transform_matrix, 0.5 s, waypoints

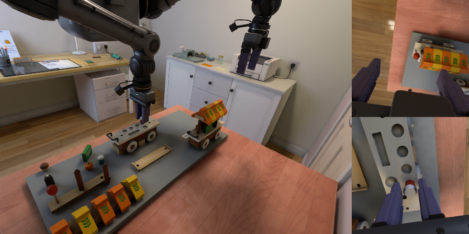R 362 -72 114, 0 -1 -100, -100 0 0, 28. L 603 238 331, 0 0 -100, 0 -100 0, 94. Base. Camera 839 -454 486, -54 67 -51, 74 66 9
right matrix: -0.004 -1.000 0.001 0.362 -1.000 0.004 -0.006 -0.072 0.006 -0.001 -1.000 0.114; gripper: 0.028
left matrix: 1.000 0.001 -0.001 0.603 0.001 -1.000 0.001 0.238 -0.001 -0.001 -1.000 0.331; gripper: 0.094
base: 0.000 0.000 0.000

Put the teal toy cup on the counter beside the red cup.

right matrix: -0.005 -1.000 0.003 0.370 -1.000 0.005 -0.007 -0.131 0.007 -0.003 -1.000 0.142; gripper: 0.037
left matrix: 1.000 0.001 -0.001 0.604 0.001 -1.000 0.000 0.238 -0.001 0.000 -1.000 0.331
